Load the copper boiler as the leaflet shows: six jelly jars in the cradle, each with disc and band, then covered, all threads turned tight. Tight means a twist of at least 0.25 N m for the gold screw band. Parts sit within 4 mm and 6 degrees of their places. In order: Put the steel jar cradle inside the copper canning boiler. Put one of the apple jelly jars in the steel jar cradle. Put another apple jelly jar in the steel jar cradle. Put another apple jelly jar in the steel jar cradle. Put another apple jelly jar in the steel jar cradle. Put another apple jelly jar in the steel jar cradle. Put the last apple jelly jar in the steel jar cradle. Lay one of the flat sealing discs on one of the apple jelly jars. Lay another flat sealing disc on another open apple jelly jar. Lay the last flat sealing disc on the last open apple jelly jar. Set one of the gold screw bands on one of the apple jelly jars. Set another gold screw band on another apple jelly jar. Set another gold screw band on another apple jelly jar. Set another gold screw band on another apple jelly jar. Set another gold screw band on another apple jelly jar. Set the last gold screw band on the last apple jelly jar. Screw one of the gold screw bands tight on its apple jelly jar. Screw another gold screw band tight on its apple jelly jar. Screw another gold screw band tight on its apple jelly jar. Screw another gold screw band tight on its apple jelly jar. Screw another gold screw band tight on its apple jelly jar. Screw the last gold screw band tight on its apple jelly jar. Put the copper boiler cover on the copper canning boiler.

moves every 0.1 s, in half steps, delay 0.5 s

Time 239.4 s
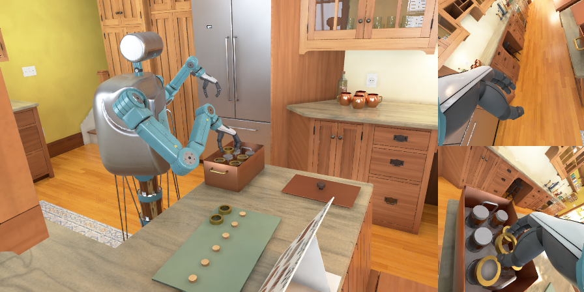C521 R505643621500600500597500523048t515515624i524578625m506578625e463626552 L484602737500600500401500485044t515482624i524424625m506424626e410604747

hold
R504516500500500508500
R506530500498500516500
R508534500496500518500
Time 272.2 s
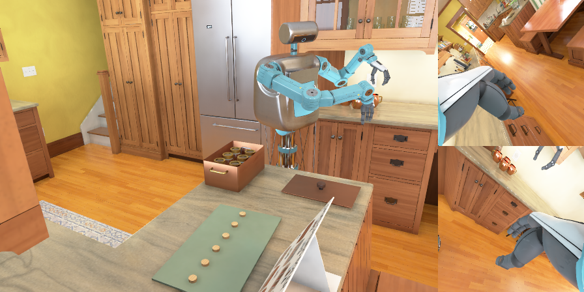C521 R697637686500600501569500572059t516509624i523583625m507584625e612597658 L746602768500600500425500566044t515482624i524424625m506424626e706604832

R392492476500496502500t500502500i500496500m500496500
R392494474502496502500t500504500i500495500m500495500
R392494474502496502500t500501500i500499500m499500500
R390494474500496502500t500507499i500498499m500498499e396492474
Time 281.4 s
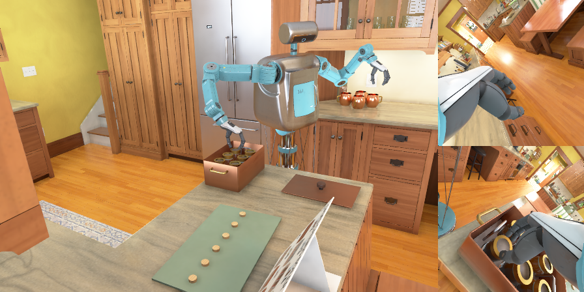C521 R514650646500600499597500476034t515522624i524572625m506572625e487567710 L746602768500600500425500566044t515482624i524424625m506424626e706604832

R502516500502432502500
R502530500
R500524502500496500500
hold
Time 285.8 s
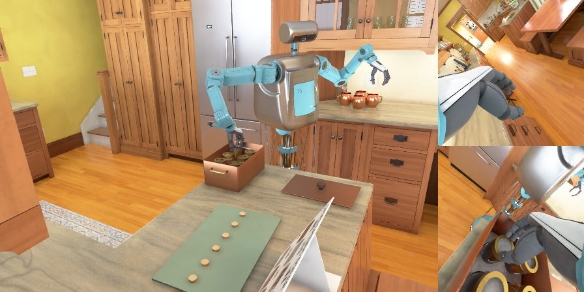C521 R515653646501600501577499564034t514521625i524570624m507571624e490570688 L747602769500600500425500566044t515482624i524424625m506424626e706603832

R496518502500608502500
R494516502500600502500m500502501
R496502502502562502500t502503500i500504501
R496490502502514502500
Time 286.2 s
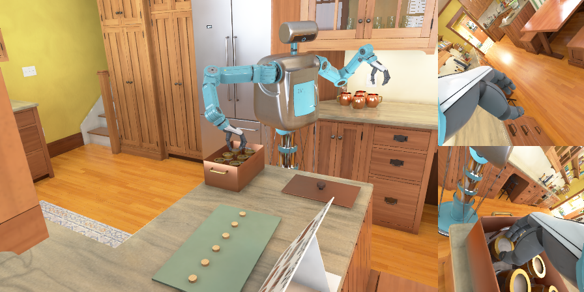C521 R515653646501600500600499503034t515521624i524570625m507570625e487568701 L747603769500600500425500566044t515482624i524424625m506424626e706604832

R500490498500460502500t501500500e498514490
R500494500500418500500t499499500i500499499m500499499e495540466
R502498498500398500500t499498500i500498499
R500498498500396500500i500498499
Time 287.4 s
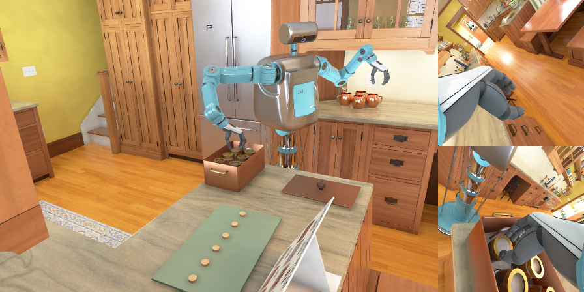C521 R514651646501600499594500534034t515522624i524571625m506572625e489569693 L746602768500600500425500566044t515482624i524424625m506424626e707604832

hold
hold
R502504500
R502518500
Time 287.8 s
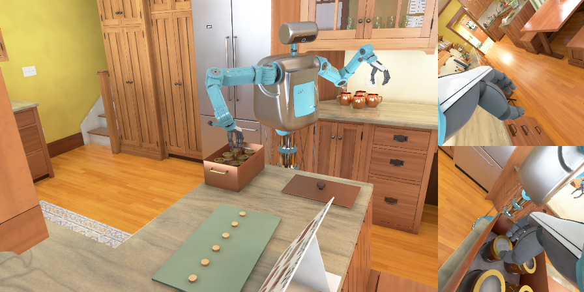C521 R514651646501600500555500584034t515522624i524571625m506572625e492569683 L746602768500600500425500566044t515482624i524424625m506424626e706604832

R500528500500506500500
R498522500500540500500
R498520498498576500500t500501500
R496520498498594500500m500501501
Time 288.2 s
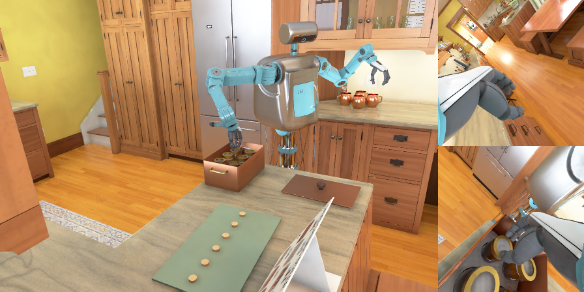C521 R514651646500600500546500589034t515522624i524571625m506572625e492569681 L746602768500600500425500566044t515482624i524424625m506424626e706604832

R496518498498598500500t500503500
R496518498498600502500t501503500i500502502m500502502
R496518498498596502500t501504500i500503502
R496522498500576502500t502504500
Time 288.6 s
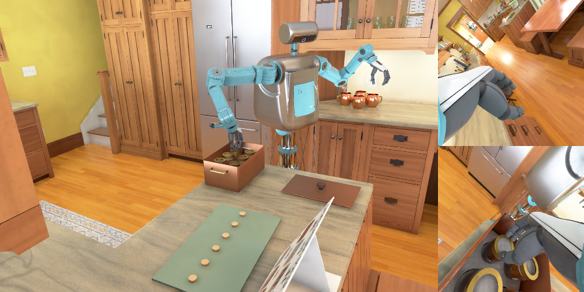C521 R515653646500600501556499583035t515520624i524570624m506570624e492569681 L747603769500600500425500566044t515482624i524424625m506424626e706604832

R496528496500556502500t503504500
R496532496500546504500i500504501
R496534494500546504500
R496534494500558504500t505504500
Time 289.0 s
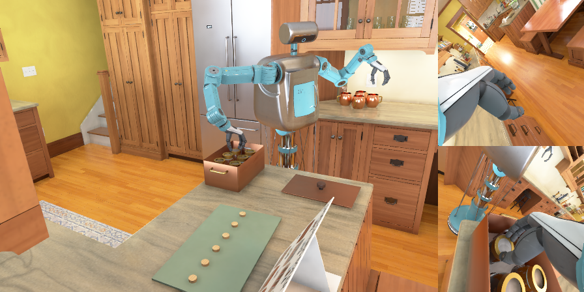C521 R515653646501600500596499529035t513520624i524569625m507571625e489568694 L747603769500600500425500566044t515482624i524424625m506424626e706604832

R494534494500574504500i499505501
R494534496500584502500i499506502m499502502
R494534496502586502500t506506500i499507502
R494526498502572502500t506506499m499503502
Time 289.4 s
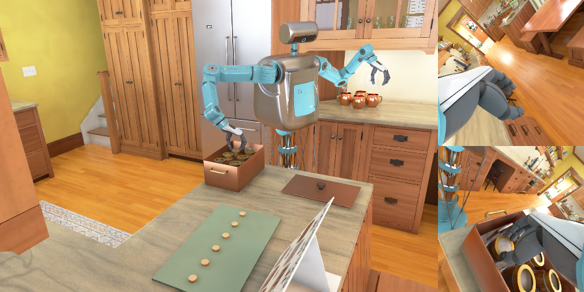C521 R515653646502600500599498485034t513521625i524569625m507571625e487566704 L747603769500600500425500566044t515482624i524424625m506424626e706604832

R494520498502554502500t507507499i499508502
R494512498502544500500i499508501
R496508498502540500500t505506499
R498506498502526502500m500502501
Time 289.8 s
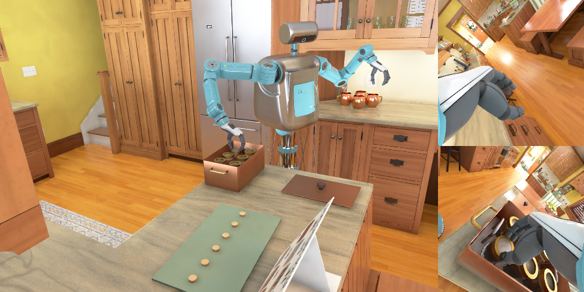C521 R515653646501600499581499441034t513520625i524569625m507570625e488561712 L747603769500600500425500566044t515482624i524424625m506424626e706604832

Ri501499499
Ri501496499
Rt502505499i501495499
Rm500501501
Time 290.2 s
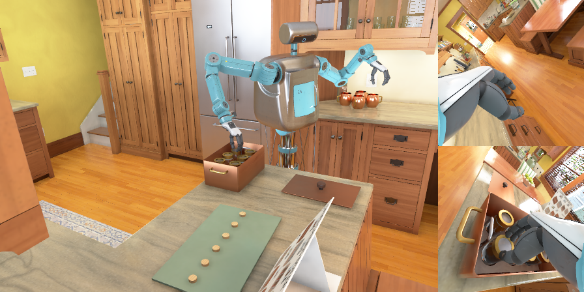C521 R515653646501600499550499413034t516522624i523572626m506572626e490552712 L747603769500600500425500566044t515482624i524424625m506424626e706604832

R500506500t502504500
R498506502t501504500
R498506504
R496506504m500500501
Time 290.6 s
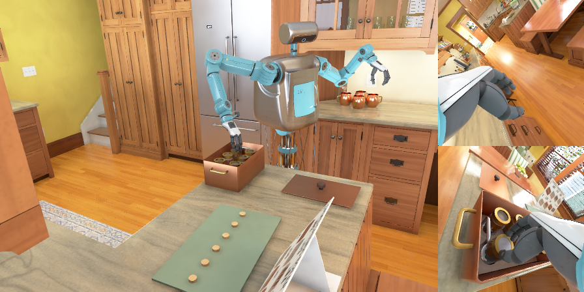C521 R515653646499600499540499408036t517523624i523574626m506572626e491548709 L747602768500600500425500566044t515482624i524424625m506424626e707604832

R498498502t500504499
R498482502t500503499
R512476492502492498500t499500500
R536484479502478500500t498497500m500499499
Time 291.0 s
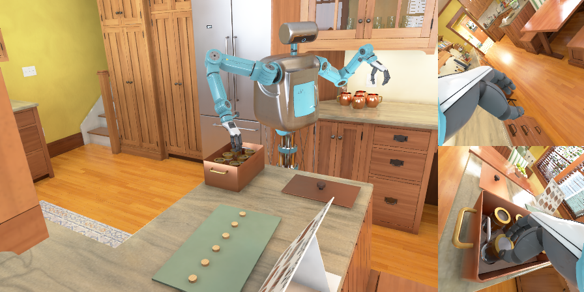C521 R514653646499600499540499408034t517523625i524571625m506572626e491548709 L747602768500600500425500566044t515482624i524424625m506424626e706604832

R555496467500466500500t498496501
R561502463500462500500
R559500463500462500500
R559500467500462500500
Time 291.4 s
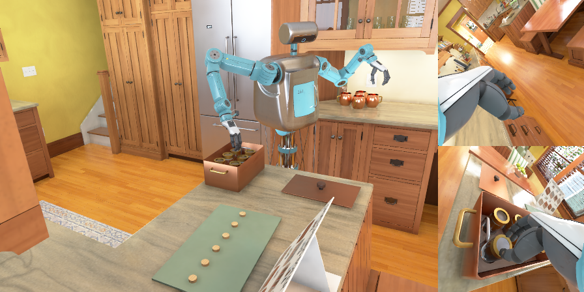C521 R514651646500600500540500408031t517526624i524571625m506572627e491547710 L746602768500600500425500566044t515482624i524424625m506424626e706604832

R547500473500448498500
R524500486500424498500e484568490
R504500496500404500500e488570482
R500500500500398500500
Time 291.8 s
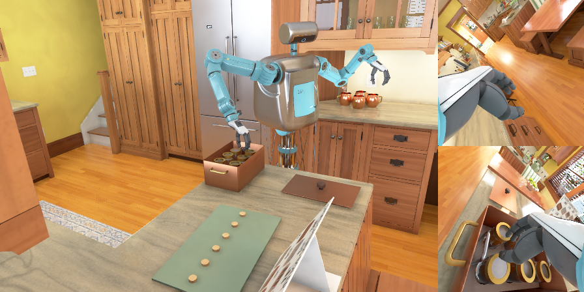C521 R525650640500600500561500421034t515522625i524571625m506571626e491547703 L746602768500600500425500566044t515482624i524424625m506424626e706604832

R500500500500396500500
R502500500500396500500
R500502500500398500500
R500502500502398500500
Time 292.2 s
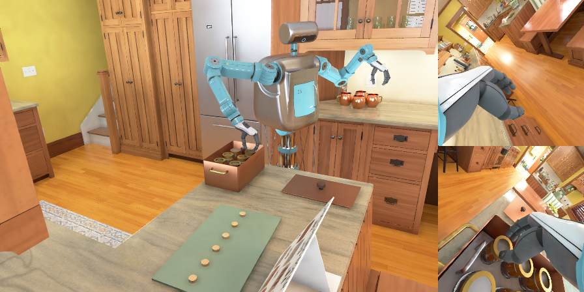C521 R533649635500600500590500456034t515522625i524571625m506571626e490556696 L746602768500600500425500566044t515482624i524424625m506424626e706604832

R500500500502398502500
R500502502500396502500
R500510502500420502500
R500526502502460502500
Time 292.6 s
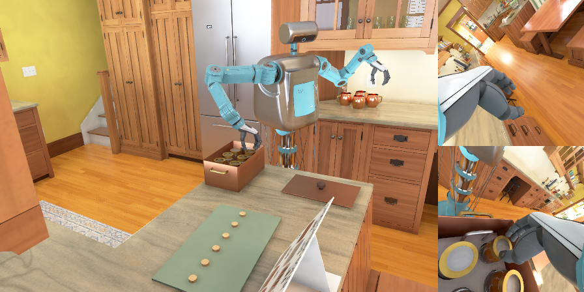C521 R533649635500600499596500529034t515522625i524571625m506571626e491566685 L746602768500600500425500566044t515482624i524424625m506424626e706604832

R498528500500514502500
R498520500500566502500
R496520500500602502500t500501499i500501501
R496518498500614502500i500502501
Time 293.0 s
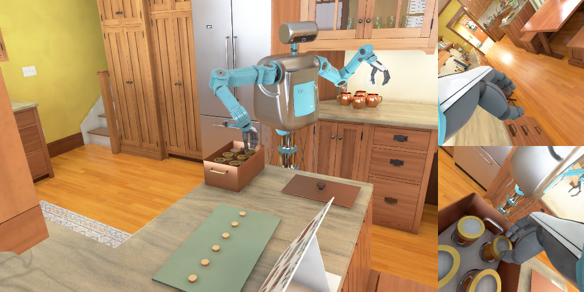C521 R533649635501600499552500585034t515522625i524571625m506571626e498569671 L746602768500600500425500566044t515482624i524424625m506424626e706604832

R496518500500616502500t501503499m500502501e465484575
R496518500500616502500i500503502
R496518500500616502500i500503501
R494518502500616502500t501506499i500501500m500499500
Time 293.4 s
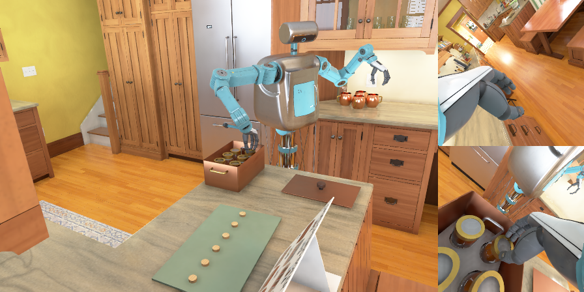C521 R533651636501600500568499573034t515521625i524570624m506570624e498569669 L747603769500600500425500566044t515482624i524424625m506424626e706604832

R494518502500610502500t502509499i500499500m500498500
R496516502500600502500m500498500
R496516502502594502500t502510499i499498501m500497500
R498516502502590500500i499497500
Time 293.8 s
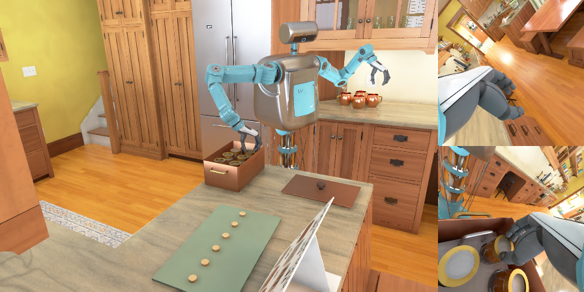C521 R533651635501600500600499501034t514521624i524570625m506570625e491565685 L747603769500600500425500566044t515482624i524424625m506424626e706604832

R500516500502586500500t502506499i499498500m500499500
R498512502502576502500t502504500i500499500m500502501
R498500502502546502500t502503499
R498488502502510502500t502502500m500503501
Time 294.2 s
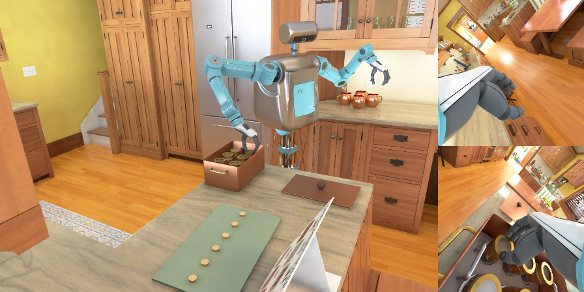C521 R533652635501600499574499432033t514522624i524571625m506569624e490555694 L747602769500600500425500566044t515482624i524424625m506424626e706604832

R498488500502472500500t502500500i499500500
R500492502500444500500i500501500m500502500
R498498500500434500500
R498502500500432500500t500499500
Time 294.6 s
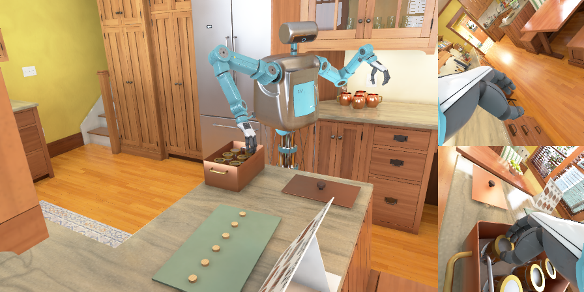C521 R533652635500600499527499404032t513522624i524571625m506568625e499541682 L747602768500600500425500566044t515482624i524424625m506424626e706604832

R498502502500432500500
R500500502500432500500e469582541
R502500500502422500500
R502500500502404500500
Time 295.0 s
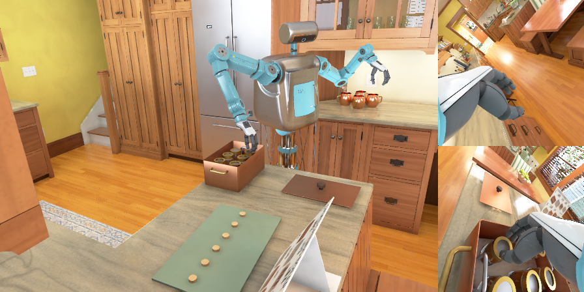C521 R533650635500600499555499416033t515523624i524571625m506571625e496543688 L747602768500600500425500566044t515482624i524424625m506424626e706604832

R502500500502392500500
R502498500500388500500
R502498500500386500500
R502500500502386500500
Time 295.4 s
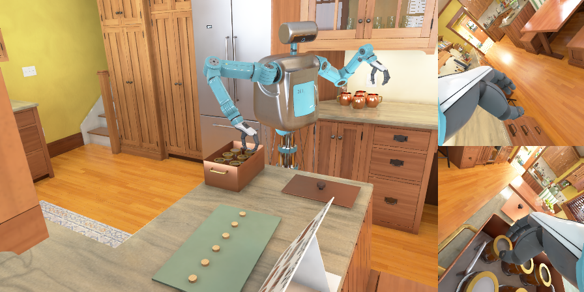C521 R532650635500600499585500448034t515523624i524571625m506571625e489556698 L746602769500600500425500566044t515482624i524424625m506424626e706604832

R502500500502386502500
R502502500500388502500
R502510500500416502500
R502526500502460502500
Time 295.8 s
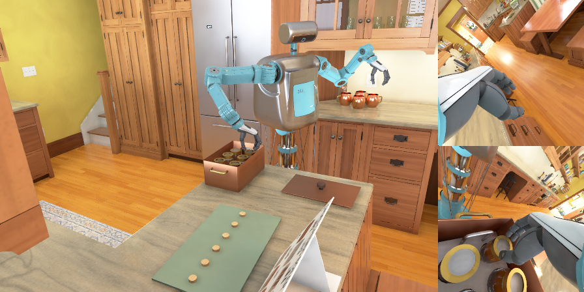C521 R532650635500600499597500522034t515523624i524571625m506571625e490568688 L746602768500600500425500566044t515482624i524424625m506424626e706604832

R500528502502518502500
R500520500500570500500
R498520500500604500500i500501501
R498520500500614500500e463490571
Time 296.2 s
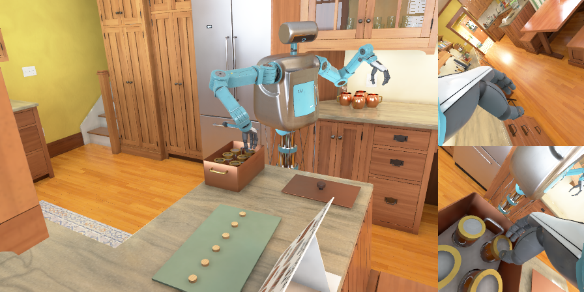C521 R533650635501600499552500585034t515523624i524571625m506571625e497571671 L746602768500600500425500566044t515482624i524424625m506424626e706604832

R498520500500616500500i500502501m500502501e464488579
R498520500500616500500e470482579
R496520500502616500500t500502501i500503502e476474578
R496520502502616500500t501502501i500504502m501503502e487462562
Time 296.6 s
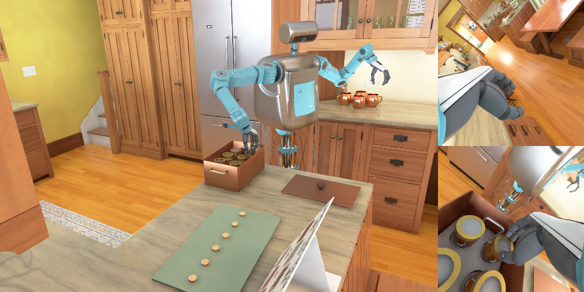C521 R533652635500600500569500572034t515521624i524570624m506570625e498570670 L747603769500600500425500566044t515482624i524424625m506424626e706604832

R498518502500602500500e497452538
R498518502500582500500t502502500i500505501e506448510
R498520502500568500500t502502500
R500518502500564500500i500505501
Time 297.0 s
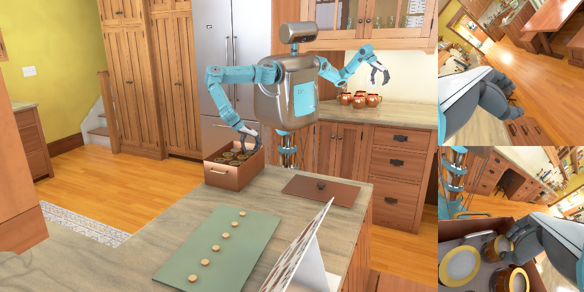C521 R533652635500600500600500498034t514521624i524569625m506570625e491567686 L747603769500600500425500566044t515482624i524424625m506424626e706604832

R502518502502566498500
R502518500502568498500t502501500m500502500
R502518500502568498500i499505500
R500510502502554500500
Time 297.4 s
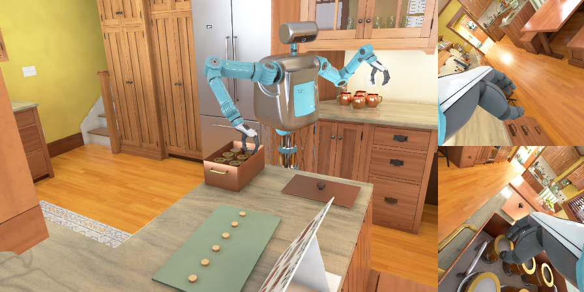C521 R533652635500600499577500437033t514522625i524570626m507571626e490556695 L747602769500600500425500566044t515482624i524424625m506424626e706604832

R500498502502528500500
R502490500500496500500t502500500
R502490498500464500500t500499500i501501500m500499500
R502494502500444500500i501497500
